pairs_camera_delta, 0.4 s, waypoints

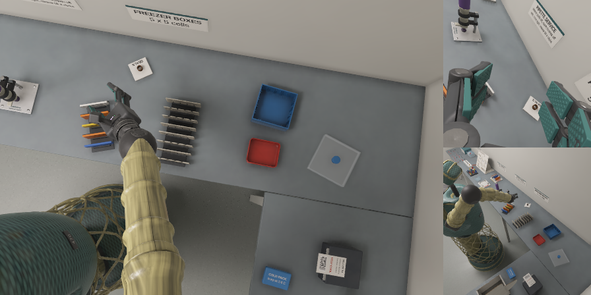R -323 -128 866, -56 -55 62, 67 -74 -6, 74. Camera 1907, 1 -13 -99

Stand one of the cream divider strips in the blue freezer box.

position x=+47 y=-27 z=+40 rotation rx=-11.4 ry=+8.3 rz=+22.0 grip=-57
